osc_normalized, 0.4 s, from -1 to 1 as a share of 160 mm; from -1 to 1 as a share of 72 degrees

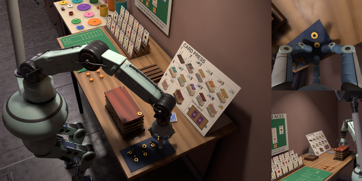R 372 -513 40, 0 0 -100, 43 -90 0, 28, tips 0 -22 132, 19 11 132, -19 11 133. Base. Camera -50 -1092 1079, 32 63 -71, 89 -45 0

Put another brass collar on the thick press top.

[0.008, 0.004, -0.060, 0.000, 0.000, 0.000, 0.61, 0.000, 0.000, 0.000, 0.000, 0.000, 0.000, 0.000, 0.000, 0.000, 0.000, 0.000, 0.000]
